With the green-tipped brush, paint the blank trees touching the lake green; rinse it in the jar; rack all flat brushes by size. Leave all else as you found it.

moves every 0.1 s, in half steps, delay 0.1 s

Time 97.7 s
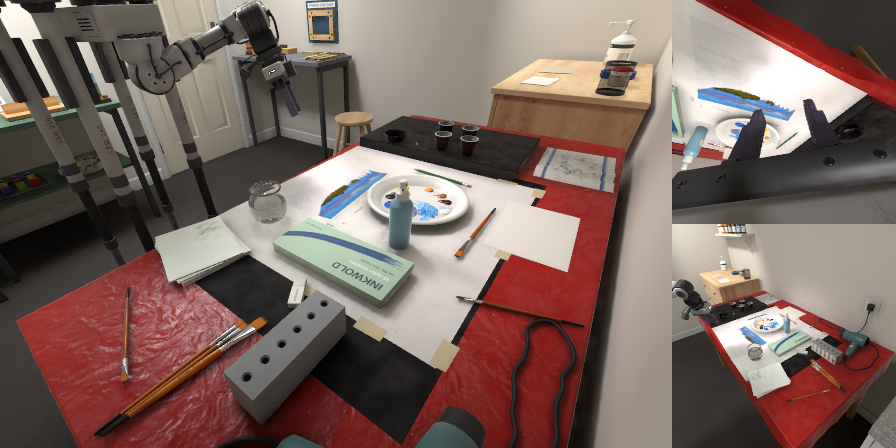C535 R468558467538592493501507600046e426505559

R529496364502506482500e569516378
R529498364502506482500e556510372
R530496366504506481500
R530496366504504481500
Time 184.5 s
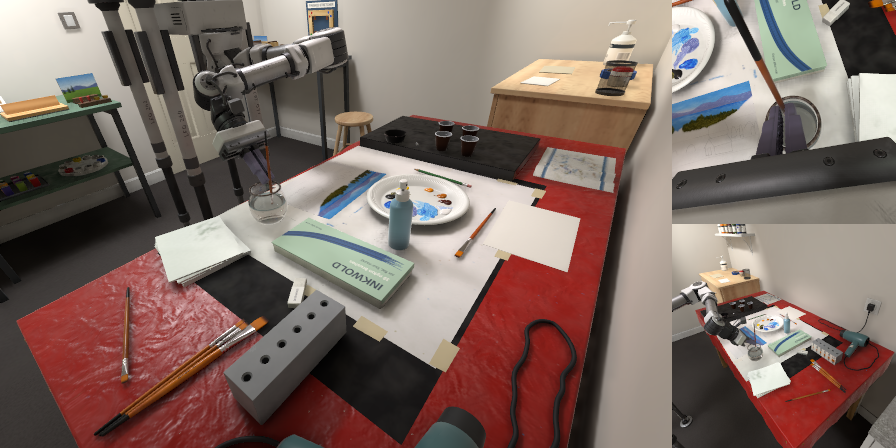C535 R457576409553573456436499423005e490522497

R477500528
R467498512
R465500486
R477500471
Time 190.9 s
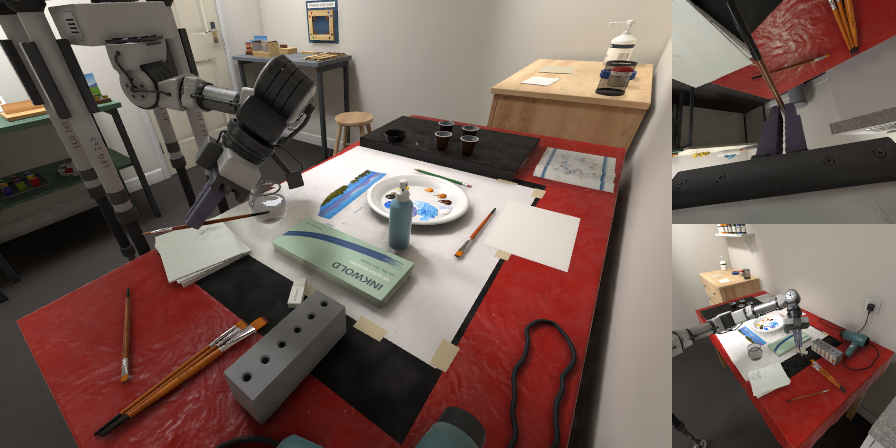C535 R441561347435571475536500407005e460549446

hold
hold
R500532500
R500566500
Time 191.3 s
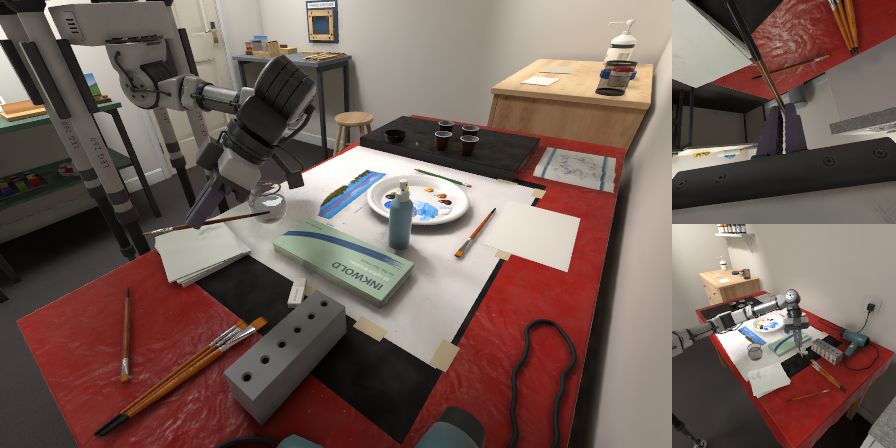C535 R441562347435571475536500407005e460550446

R500594500
R498596499
R498586499
R500566500
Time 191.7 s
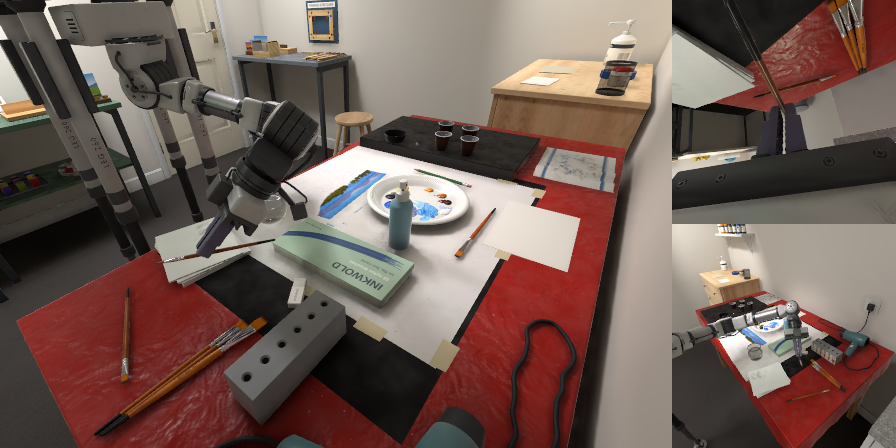C535 R441580347435571475536500407005e458560448

R500536500
hold
R500500500
hold
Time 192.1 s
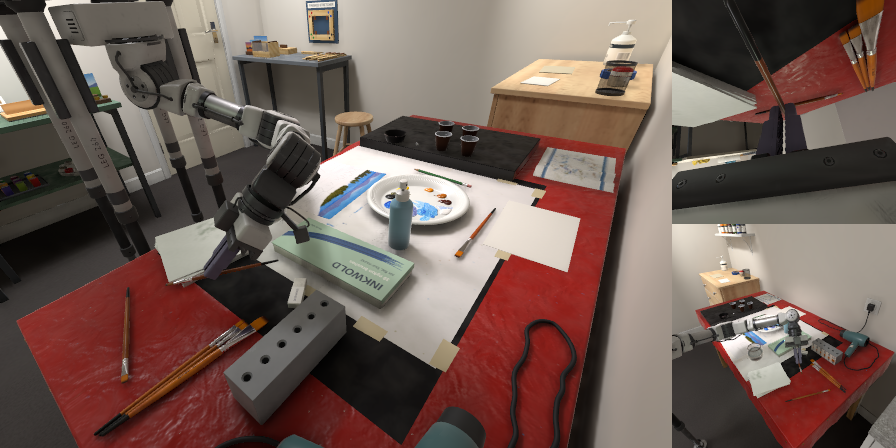C535 R441587347435571475536500407005e457562448

hold
hold
hold
R502498501
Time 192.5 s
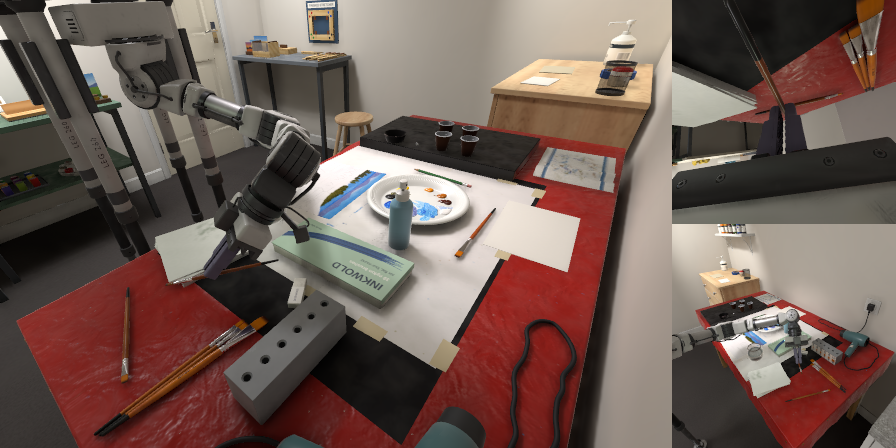C535 R441587347435571475536500407005e457562448

hold
hold
hold
R498524499
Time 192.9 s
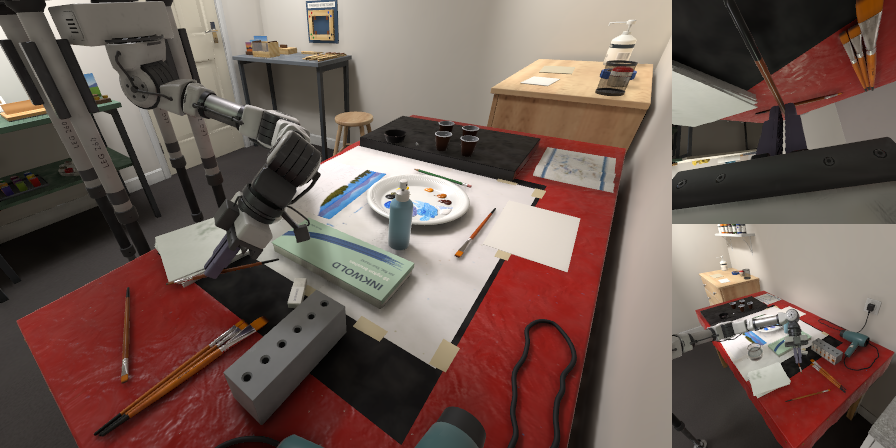C535 R441586347435571475536500407005e458562448

R498546499
R498552499
R500542500
R500534500
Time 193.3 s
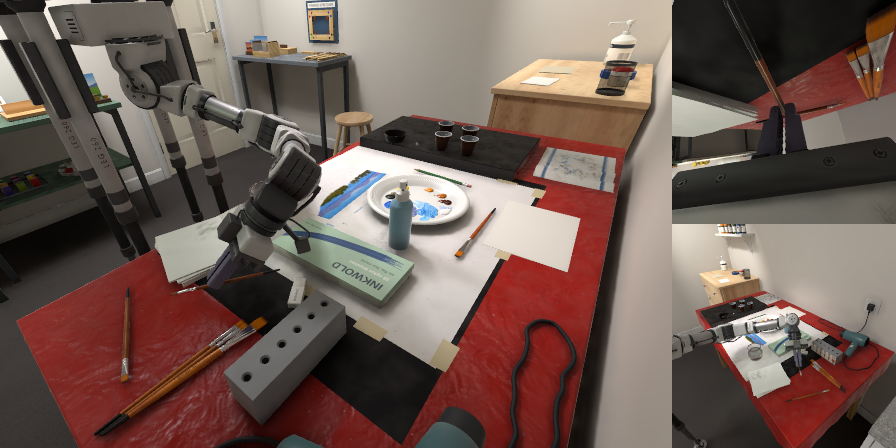C535 R441593347435571475536500407005e456565448

R500530500
R500518500
hold
hold
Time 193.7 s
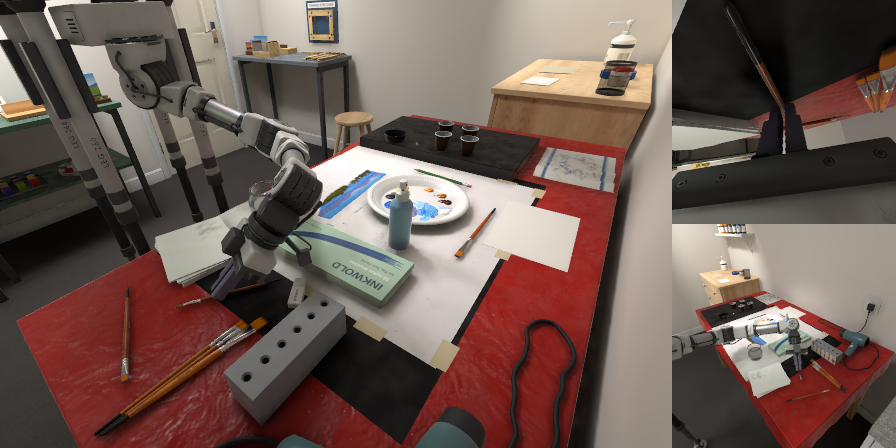C535 R441599347435571475536500407005e456568449

hold
R500500500499500502517
hold
R500500500500500500500
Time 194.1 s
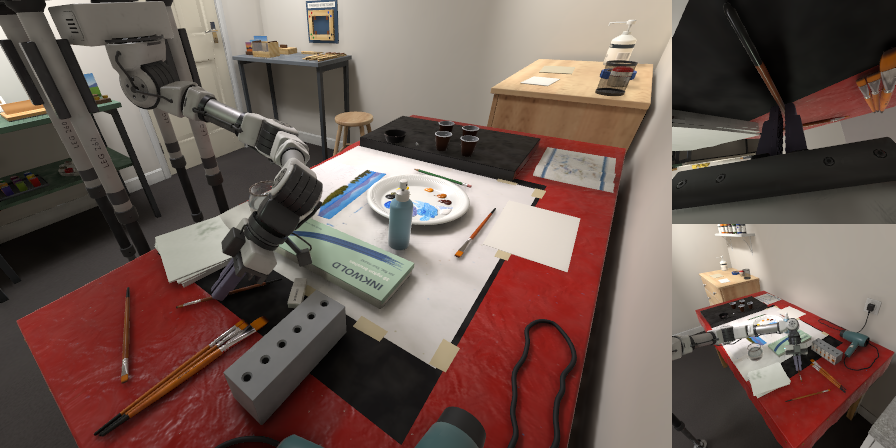C535 R441599347435571475536500407005e456568449

hold
hold
hold
R500484500500500500503
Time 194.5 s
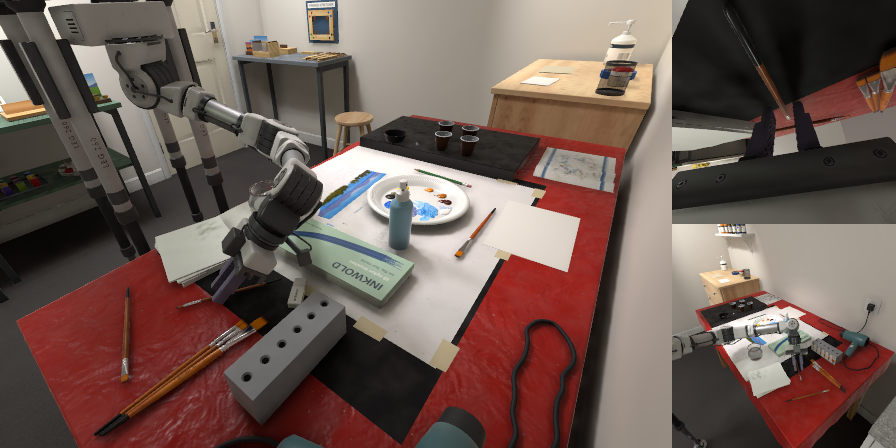C535 R441599347435571474536500407022e456568449

R500458500
R501444498507492498508
R501454498521478494500
R498472499535464490508
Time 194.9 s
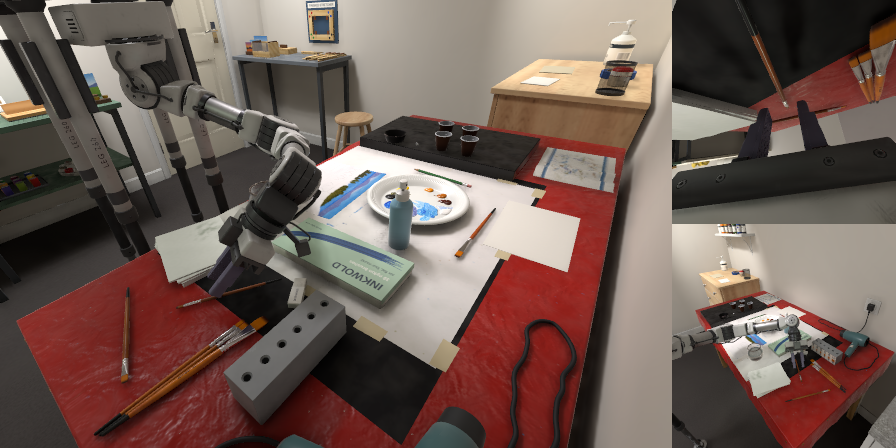C535 R441591347436573474540503408033e457562449

R496488499544452485500
R496494499548442483505
R496498499548436483500
R498496499545434480500
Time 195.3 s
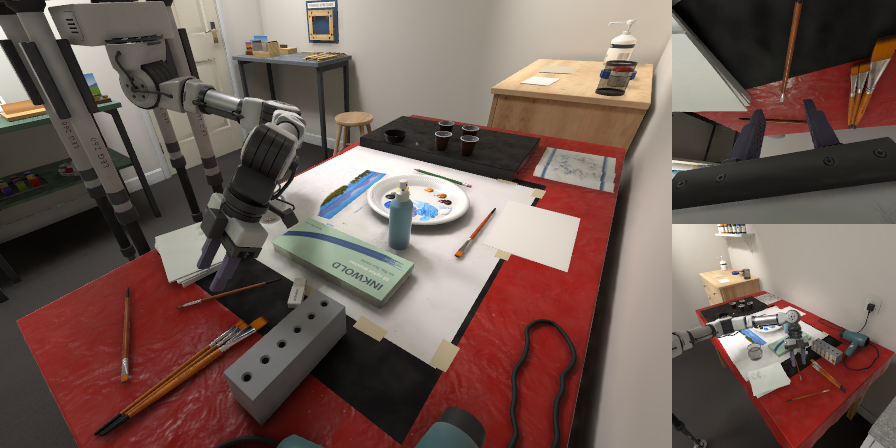C535 R441589347453586479570522432046e460552447

R498496499542432478500
R496494499538430477500
R497496500533428476500
R498494499527428473500e496454471
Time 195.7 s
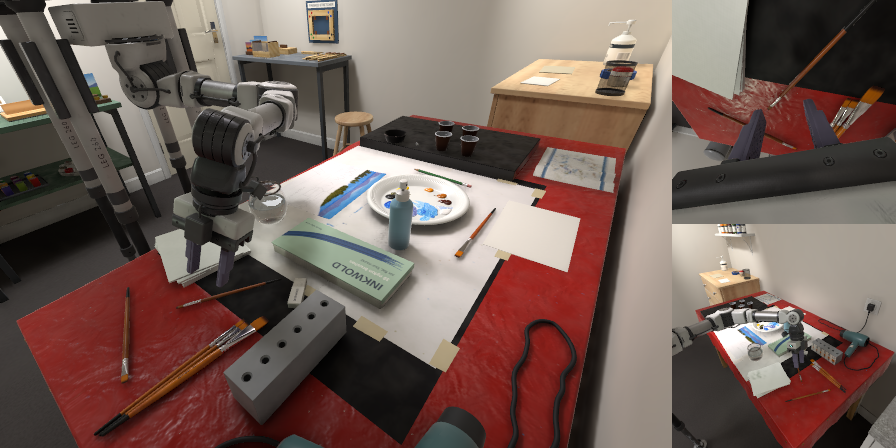C535 R440588346473595487593523473046e460542444

R498494499523426472500
R497492500520424470500
R498492499516424469500
R497492500510426466500
